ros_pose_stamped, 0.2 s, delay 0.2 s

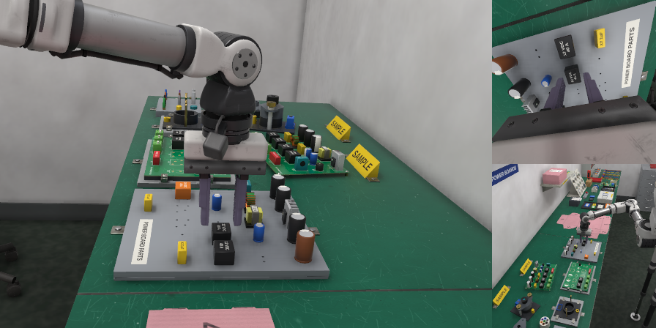R 680 -205 39, 0 0 -100, -100 1 0, 36. Base. Camera 620 -818 342, 14 93 -34, 99 -12 7
pose: {position: {x: 0.6801, y: -0.2049, z: 0.0386}, orientation: {x: -0.705, y: 0.709, z: 0.001, w: 0.001}}
gripper: {position: 0.0359}
base: {forward: 0.0000, left: 0.0000, turn_left: 0.000}

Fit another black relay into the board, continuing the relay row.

pose: {position: {x: 0.6813, y: -0.2087, z: 0.0311}, orientation: {x: -0.705, y: 0.709, z: -0.001, w: 0.001}}
base: {forward: 0.0000, left: -0.0002, turn_left: 0.000}
